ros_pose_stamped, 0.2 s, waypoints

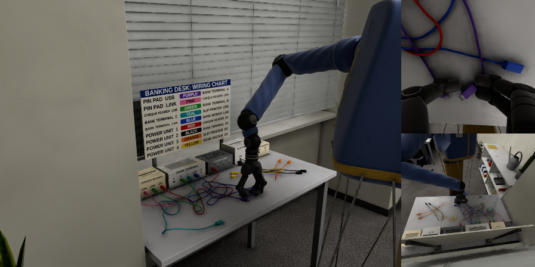R 525 -215 3, -2 7 -100, -48 -88 -5, 26, tips 0 -26 158, 15 20 157, -15 25 160. Camera 118 1081 721, 44 -85 -29, -89 -45 -2
pose: {position: {x: 0.5254, y: -0.2152, z: 0.0031}, orientation: {x: -0.969, y: 0.246, z: 0.017, w: 0.032}}
gripper: {position: 0.0259}
thumb: {thumb_x: 0.0000, thumb_y: -0.0256, thumb_z: 0.1582}
index: {index_x: 0.0152, index_y: 0.0204, index_z: 0.1574}
middle: {middle_x: -0.0152, middle_y: 0.0251, middle_z: 0.1601}

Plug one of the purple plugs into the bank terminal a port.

pose: {position: {x: 0.5240, y: -0.2160, z: 0.0079}, orientation: {x: -0.969, y: 0.242, z: 0.018, w: 0.034}}
gripper: {position: 0.0299}
thumb: {thumb_x: 0.0000, thumb_y: -0.0254, thumb_z: 0.1581}
index: {index_x: 0.0152, index_y: 0.0338, index_z: 0.1642}
middle: {middle_x: -0.0152, middle_y: 0.0230, middle_z: 0.1603}
